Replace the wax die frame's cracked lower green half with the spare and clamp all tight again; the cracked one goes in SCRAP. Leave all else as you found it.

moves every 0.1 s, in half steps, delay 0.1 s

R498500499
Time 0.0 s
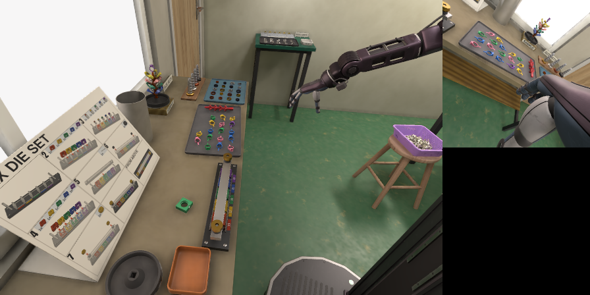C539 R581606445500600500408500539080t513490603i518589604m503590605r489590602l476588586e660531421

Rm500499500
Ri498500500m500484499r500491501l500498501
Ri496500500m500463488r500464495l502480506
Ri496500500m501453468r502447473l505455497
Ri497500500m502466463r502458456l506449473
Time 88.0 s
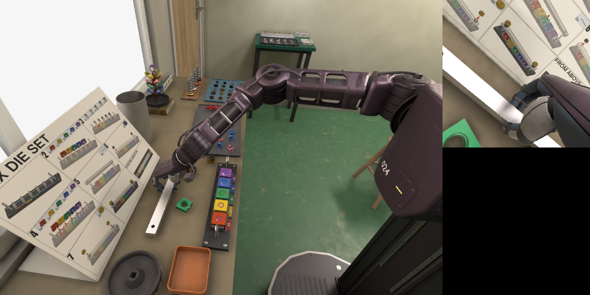C539 R464637367501600500401501512020t513523604i520556605m505557604r491536547l482535543e537565402

R501506498t500501500i500499500m500499500
Rt500498500i500502500m500502500
Rt500496500i500504500m500504500
Rt500496500i500505500m500505500
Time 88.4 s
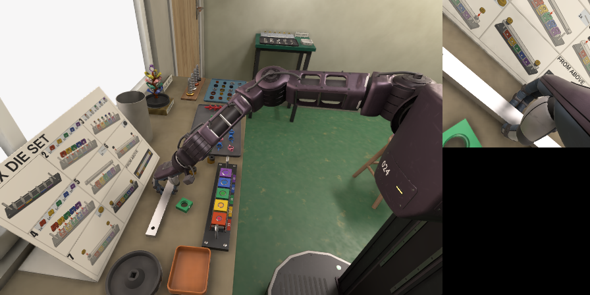C539 R463638367500600500401500512024t513521604i520558605m505558605r491536547l482535543e537566401

Rt500497500m500503500
hold
Rt500493500i500507500m500505500r500500501l500500501
R501492498i500509500r501497503l500499503
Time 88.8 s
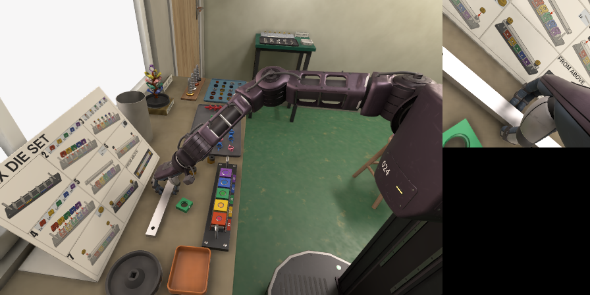C539 R463638367500600500401500512034t513516604i520563605m505563605r491536547l482535543e537566401

R503482499i500509500r500499504
R513470498i500502500m500502500r500498504l501499504
R528462494i500498500r500500505l500500503
R553466490m500501501
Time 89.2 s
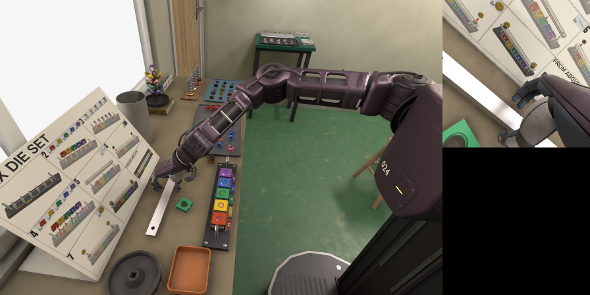C539 R465635367500600500401500512044t513511604i520570605m505567605r491534552l482534547e537565402

R576474488r500500502l500500501
R593480486r500500501l500500501e524474549
R601482483r500500501e527476544
R606482484e526484541
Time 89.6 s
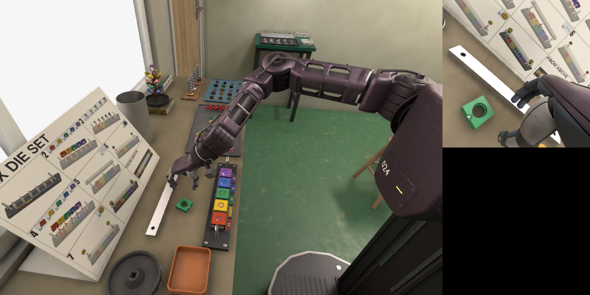C539 R479630365500600500401500512044t513511604i520568605m505568606r492534555l481534549e541560411

R606482484l501499501
R596484485e521490529
R582490487e515494519
R560508489e508506511
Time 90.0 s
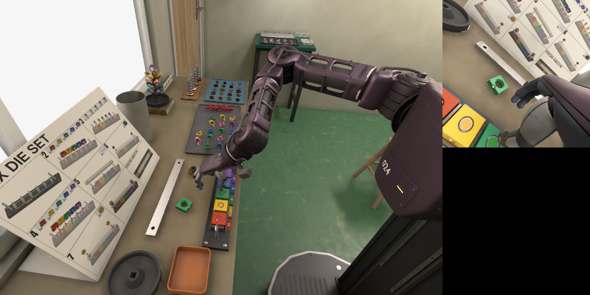C539 R500626362499600500401499512044t513511604i520568605m505568606r492534555l482533550e546557419

R538528493e501518503
R518532496
R506528497
R501516498
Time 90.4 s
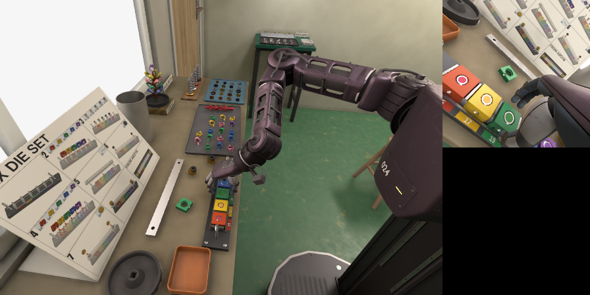C539 R505631361500600500401500512044t513511604i520568605m505568606r492534555l482533550e547560419

R501508498t500505501i500495501m500495500
hold
Rt500505500i500495500m500495500
Rt500505500i500493500m500494500
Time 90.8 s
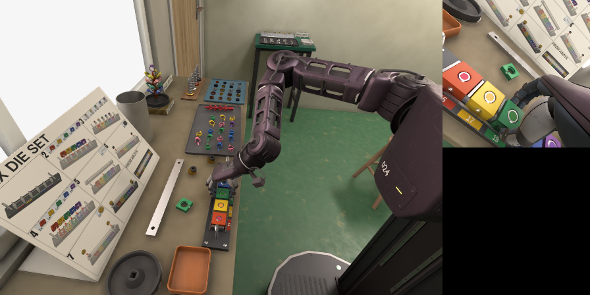C539 R505632361500600500401500512035t513515605i520563606m505563606r492534555l482533550e546561419

Ri500493500m500494500
Rt500501499i500499499m500499499
Rt501507499i500498499m500498499r500500499l500500499
Rt501513498i500497499m500496498r500500497l500500498
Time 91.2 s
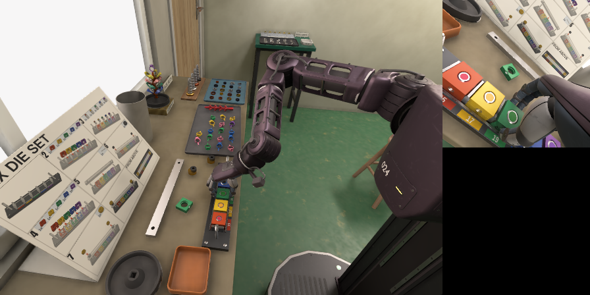C539 R505632361500600500401500512033t513515605i520561605m505561606r492534555l482533550e546561419

Rt501514498i499495499m500495498
Ri499493499m500493498l501500498
R501492498r500500498l501501498
R501478498r500500498
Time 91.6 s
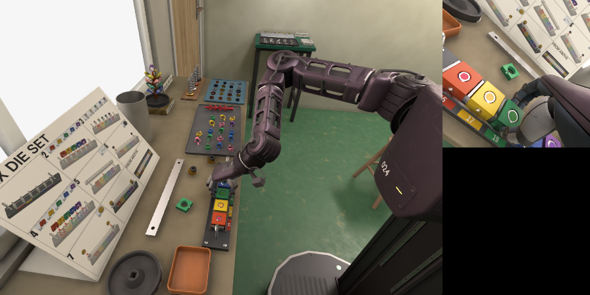C539 R505632361500600500401500512031t513517605i520561606m505561605r492534552l483533547e546561419

R503466504r500500498l500500498
R503462511
R506468532r500500498l500500498
R507480560e542480545
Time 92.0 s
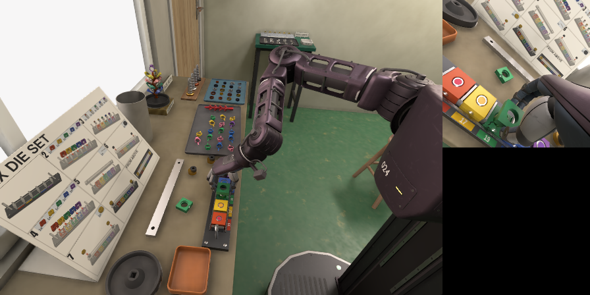C539 R505626364500600500401500512031t513517605i520561606m505561605r492534550l482533545e549557422

R510492580e559486560
R512498585r500501498l500501499e564494559
R510506571e554500547
R505518546
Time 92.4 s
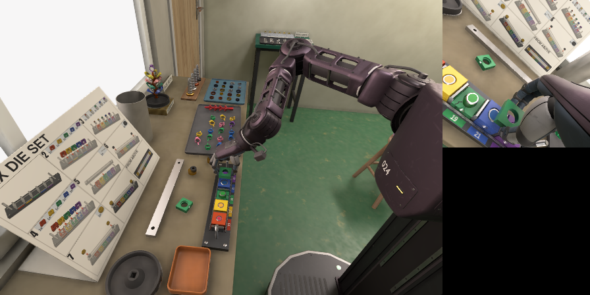C539 R507625380500600500401500512031t513517605i520561606m505561605r492535548l482534544e560555433

R502524522
R501524507
R502514501t500507499i500497499m500497499
R501506498500502500500t500501500i500499500m500499500
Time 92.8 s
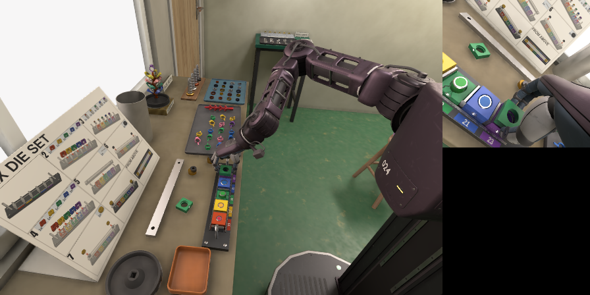C539 R507630383500600500401500512031t513516605i520561606m505561605r492535548l482534543e562557434

Rt500498500i500502500m500502500
Rt500496500i500504500m500504500
Rt500494500i500507500m500507500r500500502l500500501
Rt500496500m500505500r500498503l500500503
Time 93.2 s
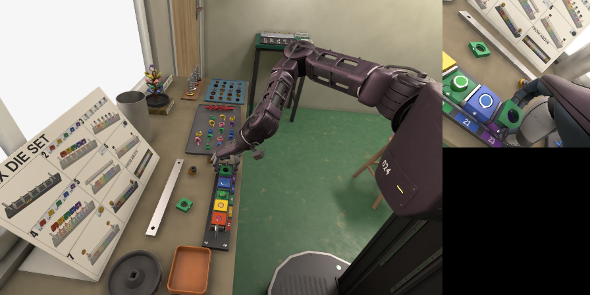C539 R507630383500600500401500513038t513513605i520564606m506564605r492535548l482534543e562558434

Rt500498500i500503500r500499505l500499503
R501496498r500500503l501498503
R501488498t500501500r500500502l500499503
R500480496r500500502l500500503
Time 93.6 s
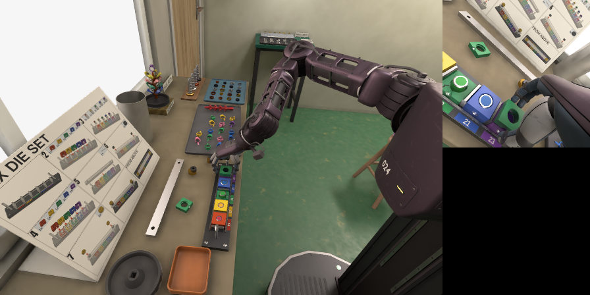C539 R507629383500600500401501513045t513510605i520568606m506568605r492534552l482533548e562557434

R500472479l500500501
R497472458r500500502l500500501
R493482424500498500500e447492454
R490498400e426500429
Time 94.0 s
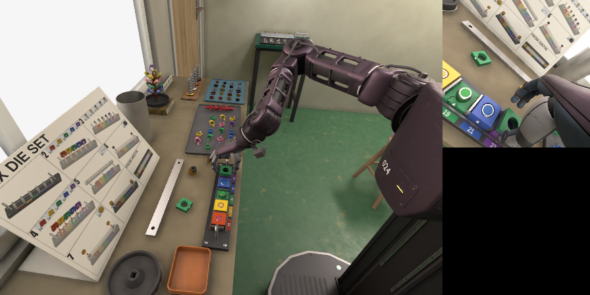C539 R507624376500600500401500513044t513511605i520568606m506568605r492533555l482533549e557555430

R491518405
R495530432
R497536467
R499532488
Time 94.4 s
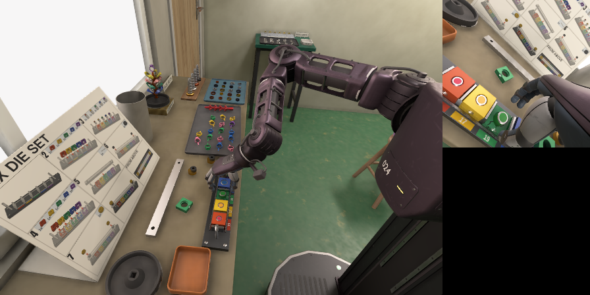C539 R505629362501600500401501512044t513511605i520568606m506568605r492533555l482533549e547559419

R502530496
R502526496
R501518498502498501500
Rt500505500i500495500m500495500
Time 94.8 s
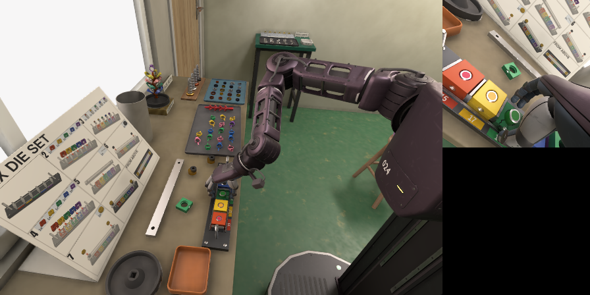C539 R505634361500600500401501512044t513511605i520568606m506568605r492533555l482533549e546562418

hold
Rt500505500i500495500m500495500
Rt500505500i500494500m500495500
Rt500501500i500494500m500495500
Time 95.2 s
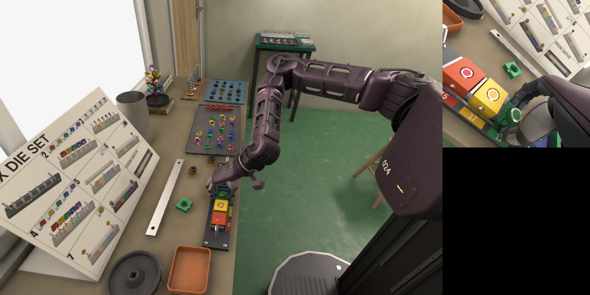C539 R505635361500600500401500511035t513515605i520563606m506563605r492533555l482533549e546563418

Rt500499500i500499500m500497500
Rt500506499i500498499m500498499
Rt501512498i499496499m500496499r500501498l501500499
Rt501515497i499494499m499494498r500500497l501500498
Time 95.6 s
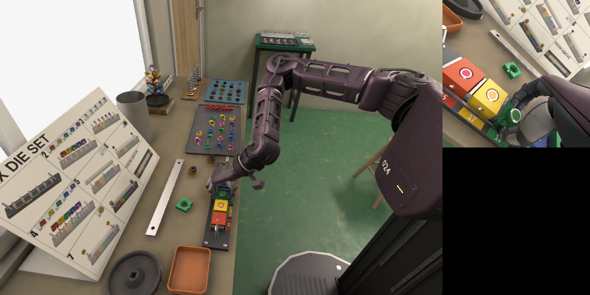C539 R505635361500600500401500511033t513516605i520561605m506562606r492534554l482533549e546563418

hold
R501494498i499493499m499492498r500500498l500500498
R501482498r500500498l500500498
R501470498r500500498e502476505
